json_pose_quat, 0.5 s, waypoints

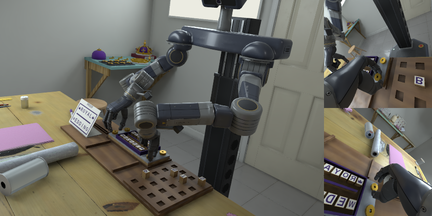R 460 -157 64, 6 -1 -100, 98 -18 6, 31, tips 14 23 125, 24 69 126, 7 69 125, -10 40 66, -22 39 58. L 465 93 50, -5 -4 -100, 77 64 -6, 20, tips 13 -31 122, 23 -61 124, 8 -70 126, -10 -43 56, -22 -42 51. Base. Camera 1062 742 530, -66 -69 -32, -74 66 10
{"right": {"position": [0.460, -0.157, 0.064], "rotation": [0.025, 0.767, 0.640, 0.021], "gripper": 0.031, "thumb": [0.014, 0.023, 0.125], "index": [0.024, 0.069, 0.126], "middle": [0.007, 0.069, 0.125], "ring": [-0.010, 0.040, 0.066], "little": [-0.022, 0.039, 0.058]}, "left": {"position": [0.465, 0.093, 0.050], "rotation": [0.015, -0.423, -0.905, 0.029], "gripper": 0.020, "thumb": [0.013, -0.031, 0.122], "index": [0.023, -0.061, 0.124], "middle": [0.008, -0.070, 0.126], "ring": [-0.010, -0.043, 0.056], "little": [-0.022, -0.042, 0.051]}, "base": [0.000, 0.000, 0.000]}

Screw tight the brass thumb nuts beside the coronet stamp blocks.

{"right": {"position": [0.456, -0.159, 0.060], "rotation": [0.021, 0.677, 0.736, 0.023], "gripper": 0.029, "thumb": [0.015, 0.025, 0.125], "index": [0.024, 0.068, 0.126], "middle": [0.007, 0.069, 0.126], "little": [-0.021, 0.039, 0.059]}, "left": {"position": [0.467, 0.094, 0.050], "rotation": [0.013, -0.416, -0.909, 0.028], "gripper": 0.005, "thumb": [0.013, -0.030, 0.122], "index": [0.022, -0.058, 0.123], "middle": [0.007, -0.065, 0.124], "ring": [-0.010, -0.042, 0.056], "little": [-0.021, -0.040, 0.052]}}
